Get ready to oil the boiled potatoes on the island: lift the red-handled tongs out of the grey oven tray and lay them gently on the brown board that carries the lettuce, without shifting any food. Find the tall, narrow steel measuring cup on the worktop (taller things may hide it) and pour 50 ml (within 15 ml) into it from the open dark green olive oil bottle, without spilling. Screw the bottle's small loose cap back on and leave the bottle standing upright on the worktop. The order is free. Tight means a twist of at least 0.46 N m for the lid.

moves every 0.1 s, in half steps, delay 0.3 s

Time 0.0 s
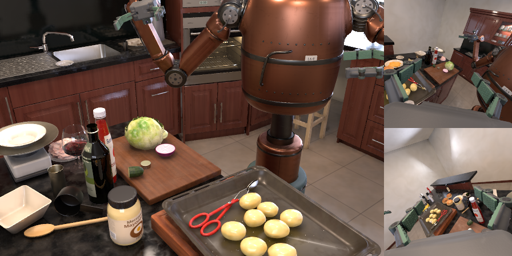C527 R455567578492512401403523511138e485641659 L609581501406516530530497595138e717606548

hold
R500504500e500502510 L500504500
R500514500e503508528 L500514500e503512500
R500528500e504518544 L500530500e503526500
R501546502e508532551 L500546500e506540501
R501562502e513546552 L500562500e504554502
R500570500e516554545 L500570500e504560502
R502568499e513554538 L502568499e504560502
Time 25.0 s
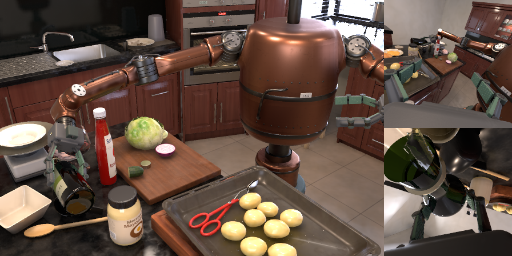C527 R414658472521548415573550546083e456617598 L609616500406516530530497595138e720640547

hold
hold
hold
hold
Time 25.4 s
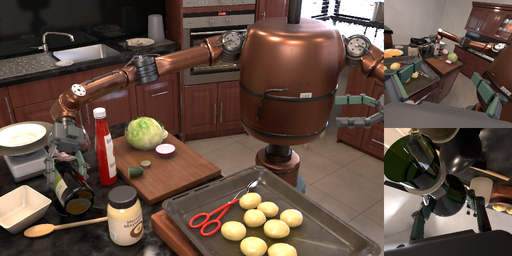C527 R414658472521548415573550546083e456617598 L609616500406516530530497595138e720640547

hold
hold
hold
hold
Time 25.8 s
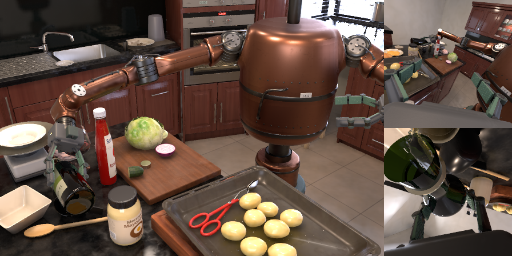C527 R414658472521548415573550546083e456617598 L609616500406516530530497595138e720640547

hold
hold
hold
hold
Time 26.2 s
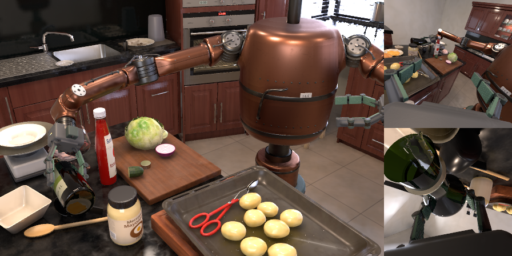C527 R414658472521548415573550546083e456617598 L609616500406516530530497595138e720640547

hold
hold
hold
hold
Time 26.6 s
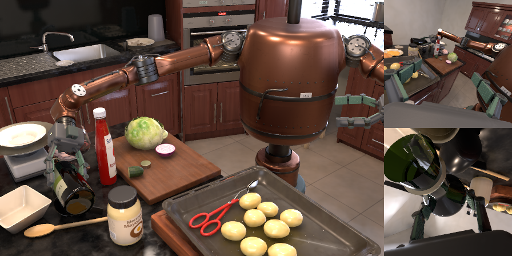C527 R414658472521548415573550546083e456617598 L609616500406516530530497595138e720640547

hold
hold
hold
hold
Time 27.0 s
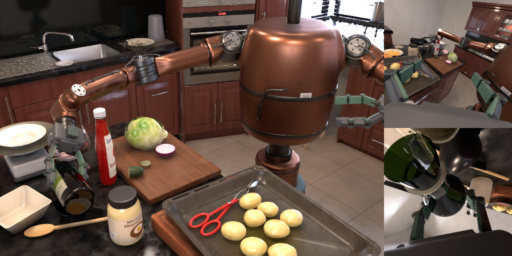C527 R414658472521548415573550546083e456617598 L609616500406516530530497595138e720640547

hold
hold
hold
hold
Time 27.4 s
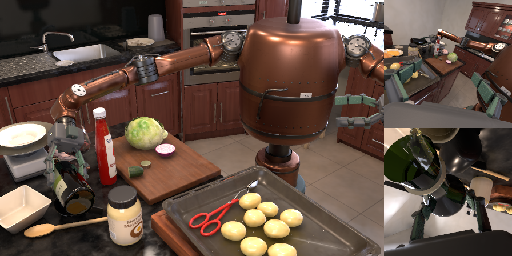C527 R414658472521548415573550546083e456617598 L609616500406516530530497595138e720640547

hold
hold
hold
hold
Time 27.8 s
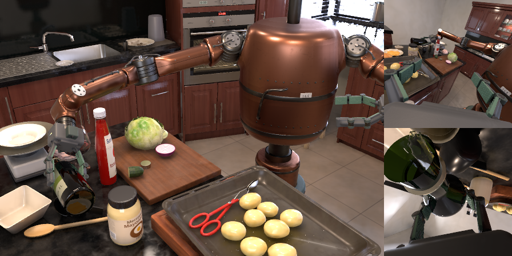C527 R414658472521548415573550546083e456617598 L609616500406516530530497595138e720640547

hold
hold
hold
hold
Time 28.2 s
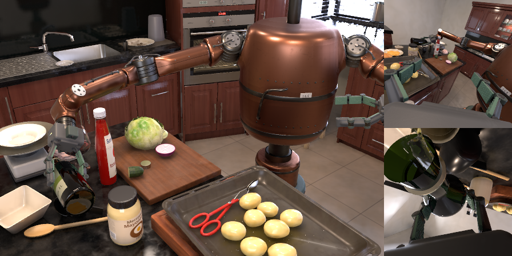C527 R414658472521548415573550546083e456617598 L609616500406516530530497595138e720640547

hold
hold
hold
hold
